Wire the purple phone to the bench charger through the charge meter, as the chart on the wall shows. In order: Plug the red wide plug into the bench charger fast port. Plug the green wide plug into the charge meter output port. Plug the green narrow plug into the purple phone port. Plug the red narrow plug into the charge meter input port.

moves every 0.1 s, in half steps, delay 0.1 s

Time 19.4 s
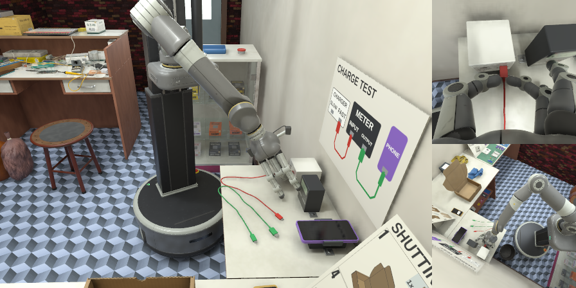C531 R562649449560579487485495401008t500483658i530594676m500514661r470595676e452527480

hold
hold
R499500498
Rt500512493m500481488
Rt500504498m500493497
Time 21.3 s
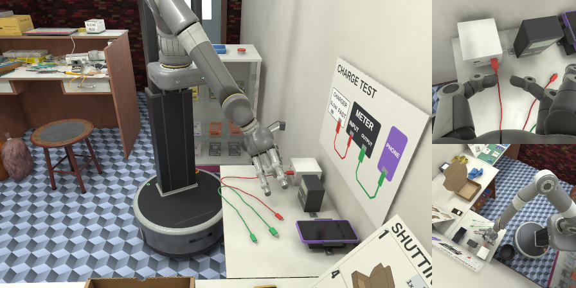C531 R555643445558579480473495404022t500476657i530622659m500521660r470623659e463510489

R481494460497532503500
R475496458497536503500
R475498458497538503500
R479502461497538503500
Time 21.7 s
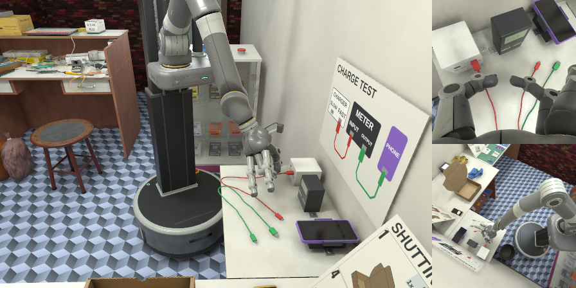C531 R550642436550579465451493413022t500477657i530625657m500522660r470624657e483502499

R476506459497538503500
R476506459497538503500e583512542
R477508461497538503500e588520545
R479512461497538503500e588530545
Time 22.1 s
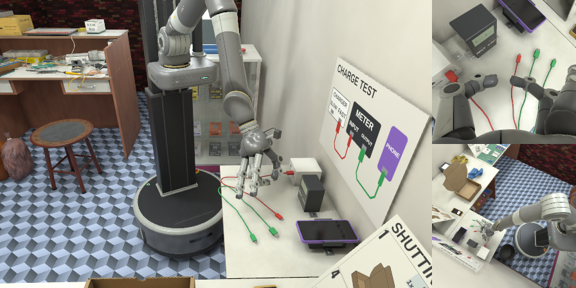C531 R545642427538579452428492431021t500477657i530625657m500522660r470625657e498503507

R478514459497538505500e585538541
R478514459497538505500e580544537
R479514463497536503500e569546532
R479516467497532503500e559546525
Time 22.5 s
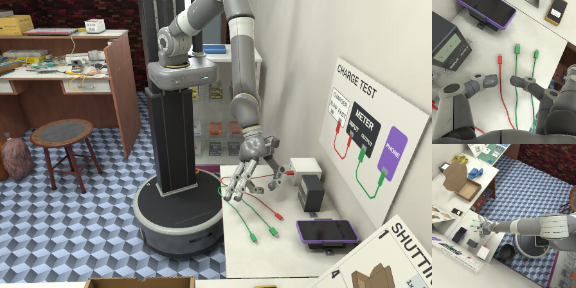C531 R539644417522579442412490453021t500477657i530625657m500522660r470625657e514509514

R483512474499526503500e544538517
R487510481499518503500
R492506490499510503500
hold
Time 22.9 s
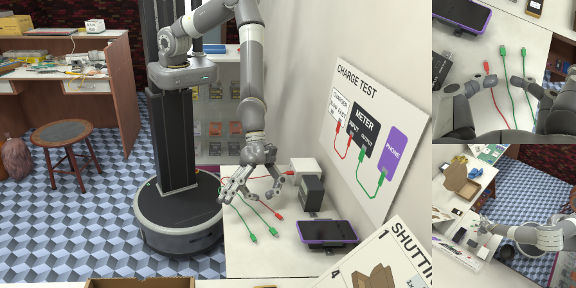C531 R536646411509578438405489471021t500477657i530625657m500522660r470625657e522517517

hold
hold
hold
hold
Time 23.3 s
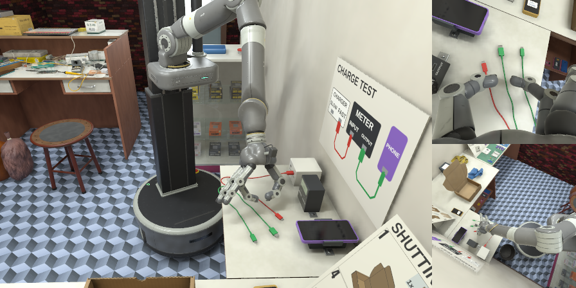C531 R536646411508578438405488473021t500477657i530625657m500522660r470625657e523517518

B504500500
B515500500
B525500500
B525500500
